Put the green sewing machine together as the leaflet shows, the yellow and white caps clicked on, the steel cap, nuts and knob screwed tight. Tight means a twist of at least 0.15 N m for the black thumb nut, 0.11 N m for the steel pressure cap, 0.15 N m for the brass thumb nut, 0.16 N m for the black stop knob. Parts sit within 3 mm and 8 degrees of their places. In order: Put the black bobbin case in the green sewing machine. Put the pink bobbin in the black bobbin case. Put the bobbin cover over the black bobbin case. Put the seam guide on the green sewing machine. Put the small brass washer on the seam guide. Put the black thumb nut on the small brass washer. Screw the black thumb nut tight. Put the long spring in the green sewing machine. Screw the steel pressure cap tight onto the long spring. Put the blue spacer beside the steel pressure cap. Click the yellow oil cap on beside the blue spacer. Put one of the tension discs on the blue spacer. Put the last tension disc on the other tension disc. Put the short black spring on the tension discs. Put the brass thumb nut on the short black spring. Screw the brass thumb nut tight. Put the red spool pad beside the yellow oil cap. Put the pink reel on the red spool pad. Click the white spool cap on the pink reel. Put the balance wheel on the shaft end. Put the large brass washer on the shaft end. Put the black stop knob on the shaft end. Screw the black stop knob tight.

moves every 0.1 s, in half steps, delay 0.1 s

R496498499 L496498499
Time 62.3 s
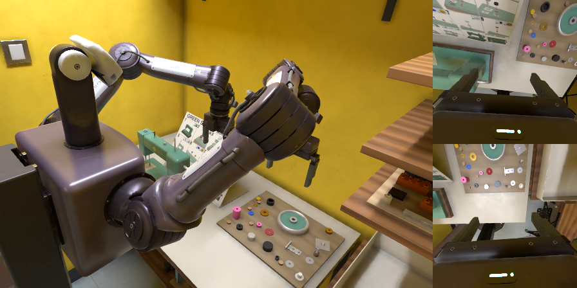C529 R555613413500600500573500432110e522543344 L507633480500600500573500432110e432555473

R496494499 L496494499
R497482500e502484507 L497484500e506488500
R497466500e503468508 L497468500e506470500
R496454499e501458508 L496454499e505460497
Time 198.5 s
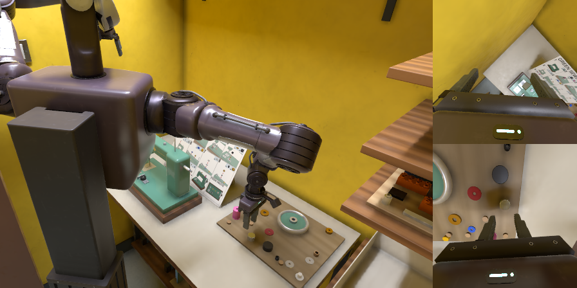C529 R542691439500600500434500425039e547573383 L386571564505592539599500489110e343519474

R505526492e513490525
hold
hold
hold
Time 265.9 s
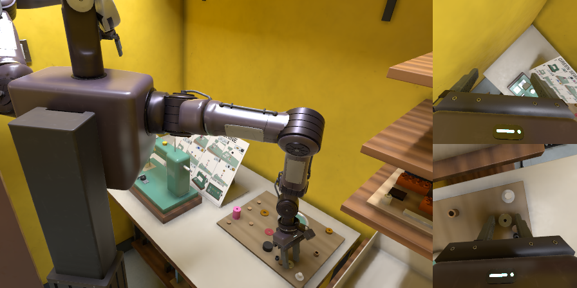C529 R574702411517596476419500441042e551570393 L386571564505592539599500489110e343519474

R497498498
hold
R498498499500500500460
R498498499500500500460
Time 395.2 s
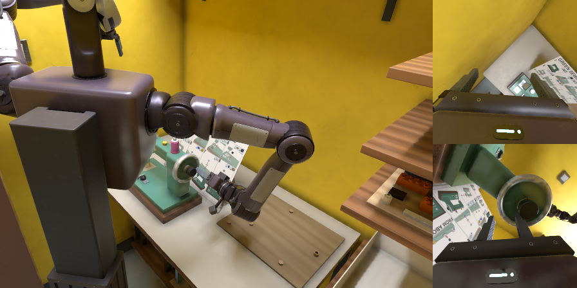C529 R492661481431499573451427453042e555587413 L386571564504592538599500489110e343519474

R475522477
R473516476
R471508474e497514505
R470494473
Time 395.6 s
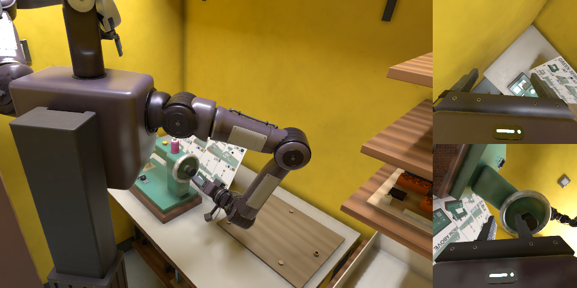C529 R487667476432501573450426454042e554593413 L386571564504592538599500489110e342519474

R473480476
R480470483
R488466490
R498466499
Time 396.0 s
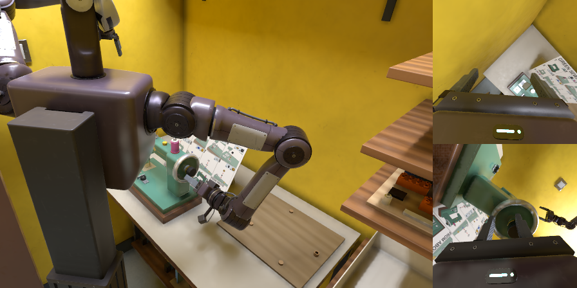C529 R482663472431501572450427454043e554590413 L385571564505592539599499489110e342519474

R509468508
R515472514
R519476519
R520480520
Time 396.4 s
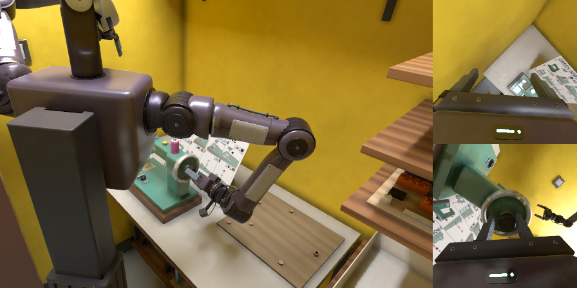C529 R484656474431500572451427453044e555584412 L385571564505592539599500489110e343519474

R522484521
R524496522
R525512523
R521524518
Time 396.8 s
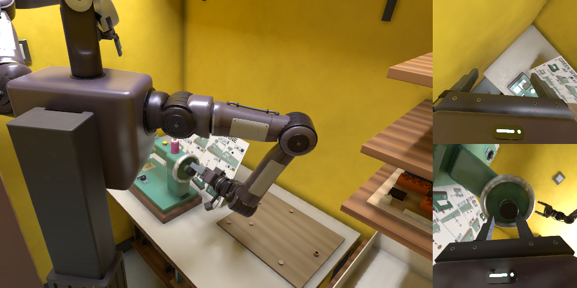C529 R488653478431499572451427452044e555581412 L385571564505592539599499489110e343519474

R516532512
R507534504
R498532496
R498520496
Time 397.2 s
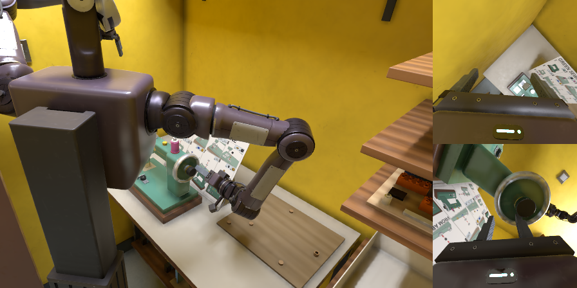C529 R492659482431499573451427453043e555585413 L386571564504592538599500489110e343519474

R502504501
R502484501
R498466496
R489462488
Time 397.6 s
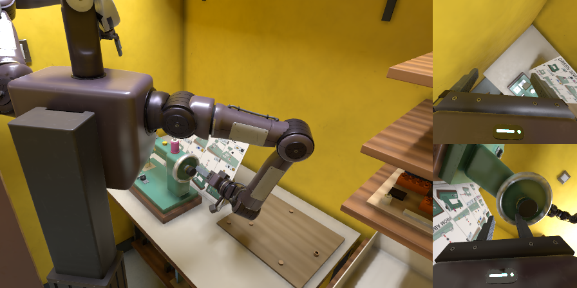C529 R492658482431500573451427453043e555586413 L385571564505592539599499489110e343519474

R480466480
R472480473
R469494471
R471506472
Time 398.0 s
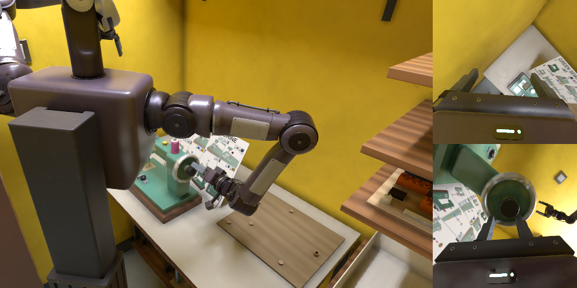C529 R487653476431500573451427453043e555580412 L385571564505592539599500489110e343519474

R476514478
R485512486
hold
hold
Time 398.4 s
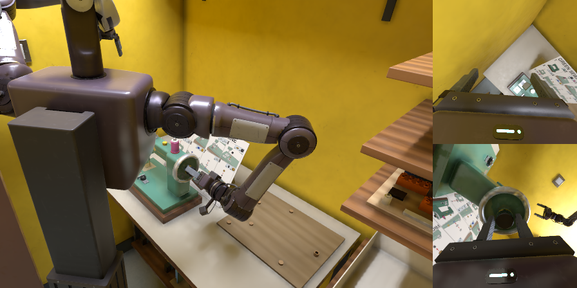C529 R484655473431500573451427453043e555583412 L386571564505592539599500489110e343519474

hold
hold
hold
R498498499500500500460
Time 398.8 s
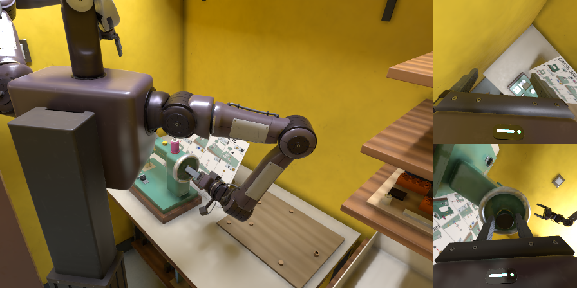C529 R484655473431500573451427453043e555583412 L386571564505592539599500489110e343519474

R498498499500500500460
R497500498500500500460
R497500498
R497500498500500500490
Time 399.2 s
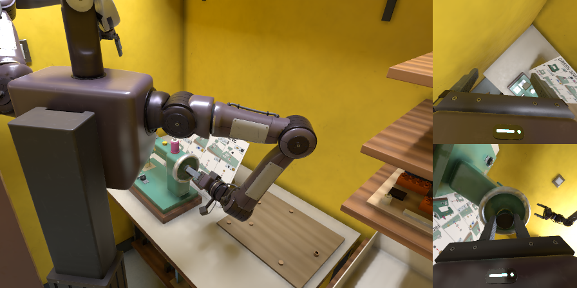C529 R484655474431500573451427453035e555583412 L386571564505592539599500489110e343519474

R497500498500500500490
R497500498499500502490
R497500498474500526500
R497500498445500557500
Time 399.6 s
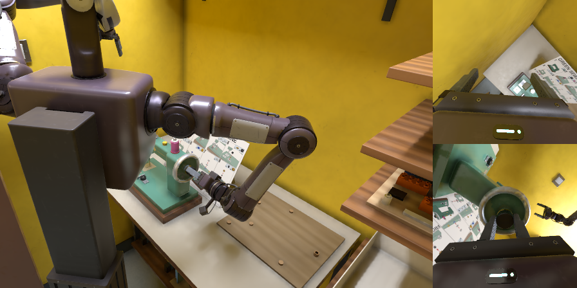C529 R484655474431500573453424455035e555583412 L386571564505592539599500489110e343519474

R497500498429500574500
R497498498427500577500
R497498498427500577500
R497498498427500577500
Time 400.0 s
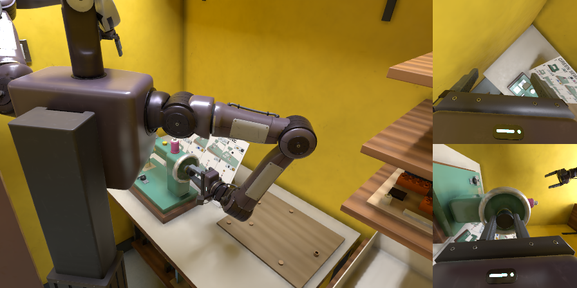C529 R484655474431500573512401511035e555583412 L386571564505592538599500489110e343519474

R497498498427500577500
R497498498427500577500
R497498498427500577500
R497498498427500577500
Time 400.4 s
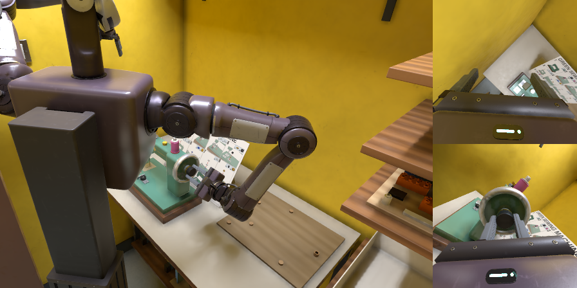C529 R484655474431500573556436553035e555583412 L386571564505592539599500489110e343519474

R498498499427500577500
R498498499426500579500
R498498499426500579500
R499498497423500579490
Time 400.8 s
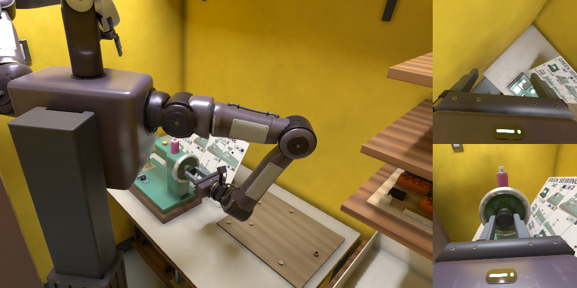C529 R483655474431500572572510569036e555583412 L385571564505592539599500489110e343519474

R498498499423500579490
R498500499425500580490
R498500496425500580500
R499500497423500579500
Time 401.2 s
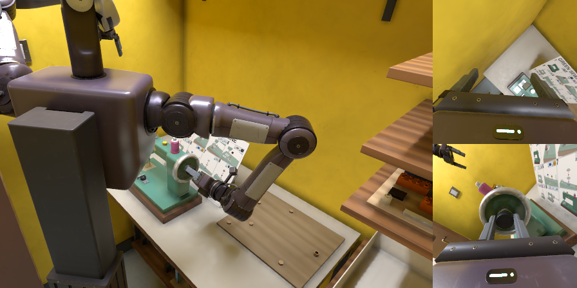C529 R483655474431500573538585537036e555583412 L385571564505592539599500489110e343519474

R498498499423500579500
R498500499426500579500
R497498498448500555500
R496498495479500522500
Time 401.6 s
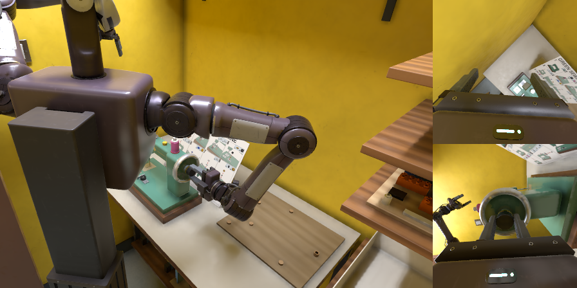C529 R484655474431500572492599492036e555583412 L386571564505592539599500489110e343519474

hold
R497498498499500502500
hold
hold
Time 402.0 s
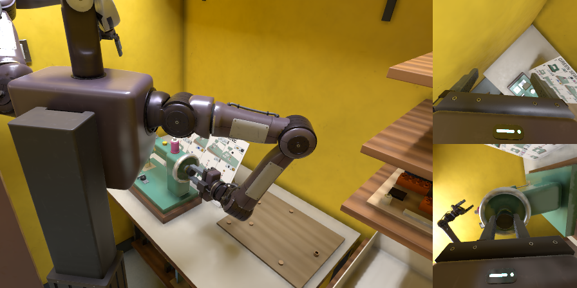C529 R484655474431500572487598488035e555582412 L386571564505592539599500489110e343519474

hold
hold
hold
hold
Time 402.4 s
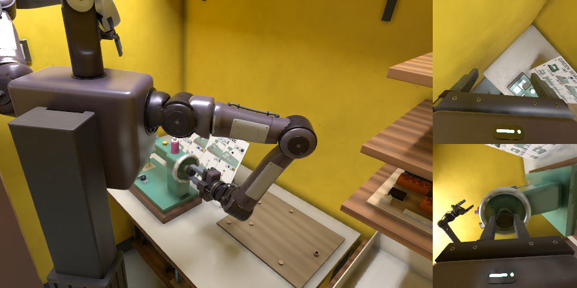C529 R484655474431500572487598488035e555583412 L386571564505592539599500489110e343519474

hold
hold
hold
hold
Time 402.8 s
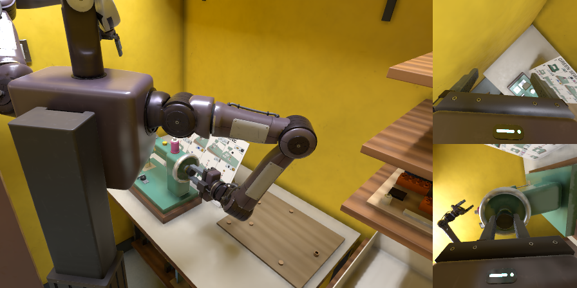C529 R484655474431500572487598488035e555583412 L386571564505592539599500489110e343519474

hold
hold
hold
hold
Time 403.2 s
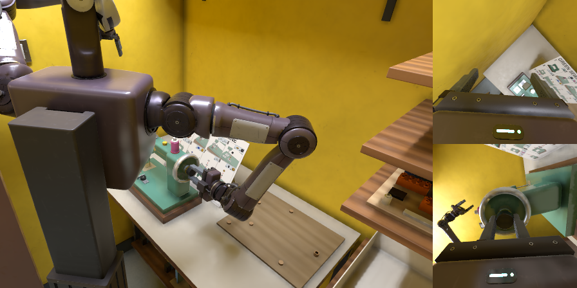C529 R484655474431500572487598488035e555583412 L386571564505592539599500489110e343519474

hold
R498498499486500515500
R498498499477500525500
R497498498483500520500
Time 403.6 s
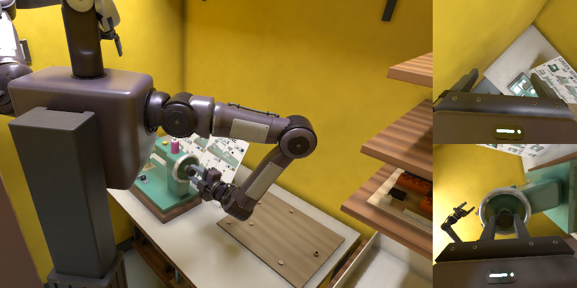C529 R484655474431500572481596482035e555582412 L386571564505592539599500489110e343519474

hold
hold
hold
hold
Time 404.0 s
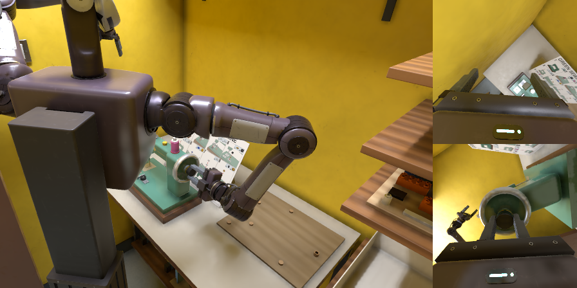C529 R484655474431500572476594477035e555583412 L386571564505592539599500489110e343519474

hold
hold
hold
hold
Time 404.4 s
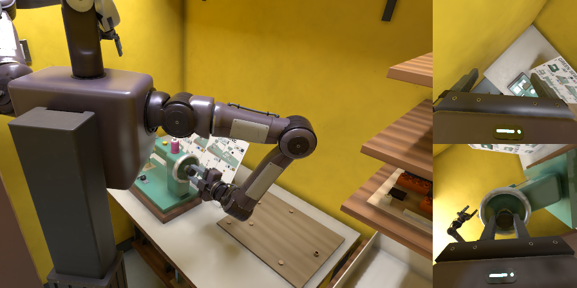C529 R484655474431500572476594477035e555583412 L386571564505592539599500489110e343519474

hold
hold
hold
hold
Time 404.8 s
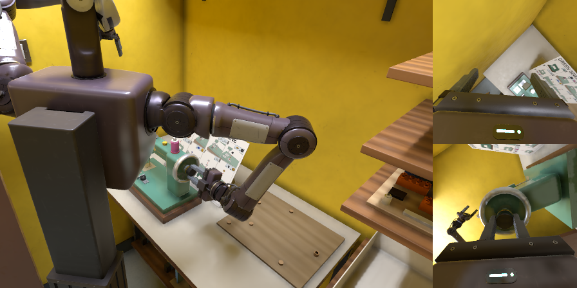C529 R484655474431500572476594477035e555583412 L386571564505592539599500489110e343519474

hold
hold
hold
R498498499499500502514
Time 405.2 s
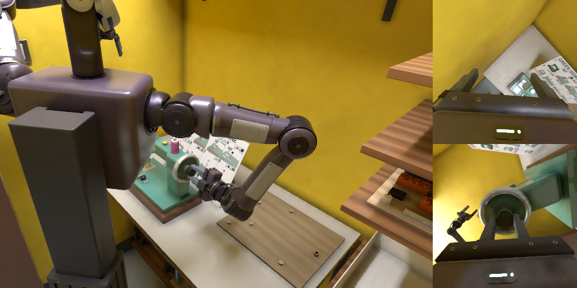C529 R484655474431500572476594477035e555583412 L386571564505592539599500489110e343519474

hold
hold
hold
hold
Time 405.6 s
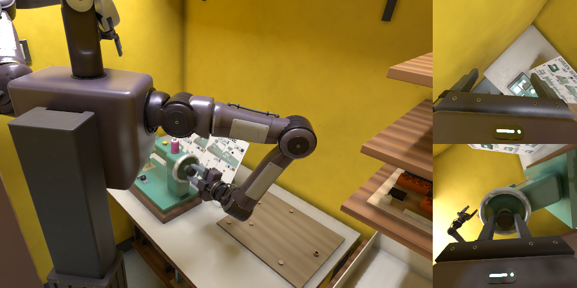C529 R484655474431500572476594477047e555583412 L385571564505592539599500489110e343519474

hold
R498500496
R504500490502500497500
R510498485508500491500
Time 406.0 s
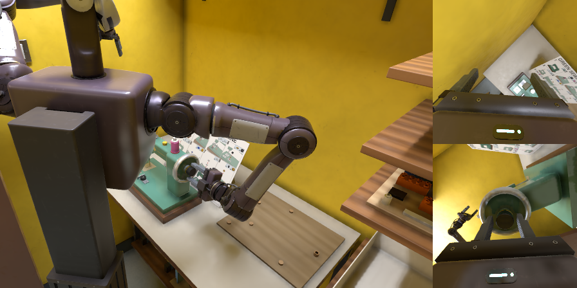C529 R484655473431500572476594478049e555583412 L386571564505592539599500489110e343519474

R517496477515500484500
R524494470520500480500
R527486470522500476500
R526478471522500476500
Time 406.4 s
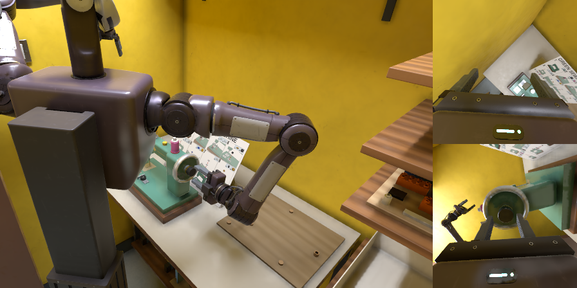C529 R489654468431500572491599491049e555579412 L386571564505592539599500489110e343519474

R523474472522500476500
R523474472522500476500
R518478476519500481500
R512484481515500488500
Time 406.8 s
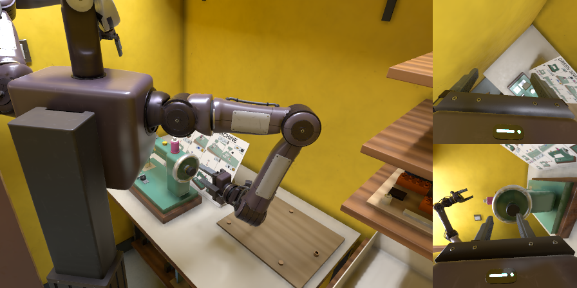C529 R494649463431500572506600505049e556574412 L386571564505592539599500489110e343519474

R506492490509500494500
R500496496
R497498498501500498500
hold
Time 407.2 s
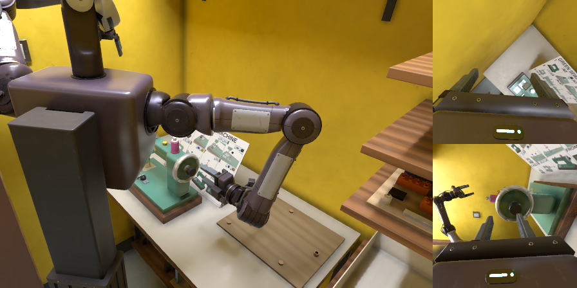C529 R496648461431500572511599511049e556573412 L386571564505592539599500489110e343519474

hold
hold
hold
hold
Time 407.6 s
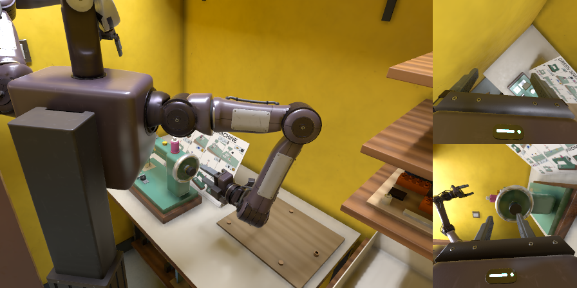C529 R496648461431500572511599511049e556573412 L386571564505592539599500489110e343519474

hold
hold
hold
hold
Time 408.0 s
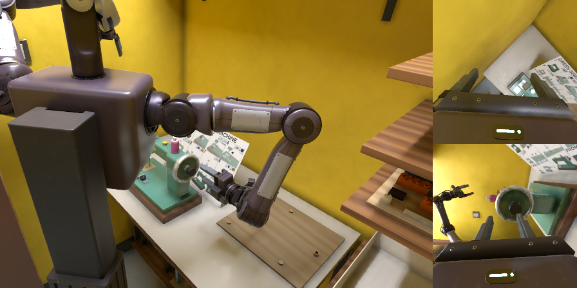C529 R496648461431500572511599511049e556573412 L386571564505592539599500489110e343519474

hold
hold
hold
hold
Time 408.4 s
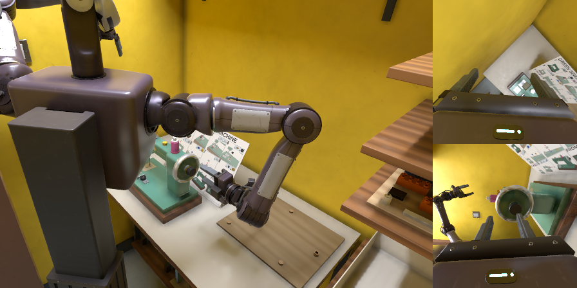C529 R496648461431500572511599511049e556573412 L386571564505592539599500489110e343519474

hold
hold
hold
hold
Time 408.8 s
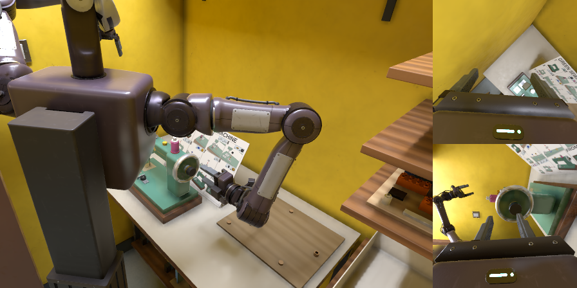C529 R496648461431500572511599511049e556573412 L386571564505592539599500489110e343519474

hold
hold
hold
hold
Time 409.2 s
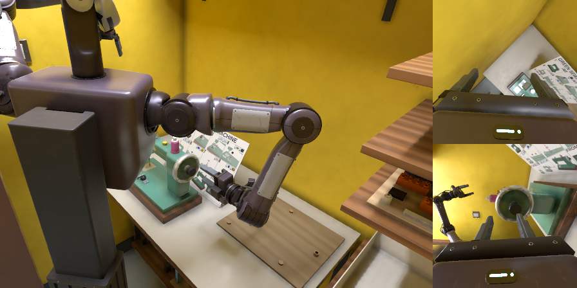C529 R496648461431500572511599511049e556573412 L386571564505592539599500489110e343519474

hold
hold
hold
hold
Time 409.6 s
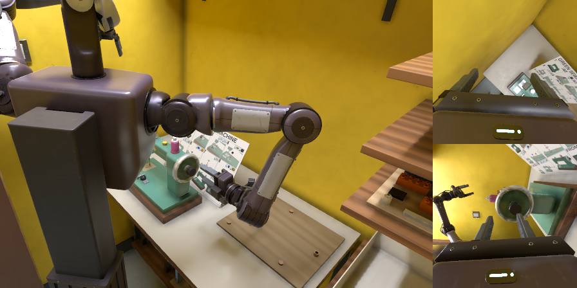C529 R496648461431500572511599511049e556573412 L386571564505592539599500489110e343519474

done
